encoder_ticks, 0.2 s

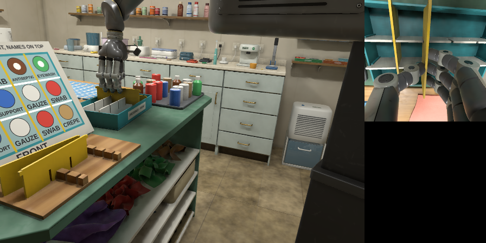R joints 23 74 37 63 -55 69 -125, 732 -19 900, -8 11 -99, -48 87 13, 0, tips 0 -11 175, 30 10 178, 0 10 178, -30 10 178. Torso joints 911. Base. Camera -130 513 1109, 64 -69 -33, -72 -69 5
2307,2894,2470,2764,1421,2832,626,0,0,-11,175,30,10,178,0,10,178,-30,10,178,911,0,0,2048

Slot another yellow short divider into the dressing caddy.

2317,2895,2475,2778,1424,2807,634,0,0,15,160,30,-4,171,0,-7,170,-30,-5,171,911,0,0,2048
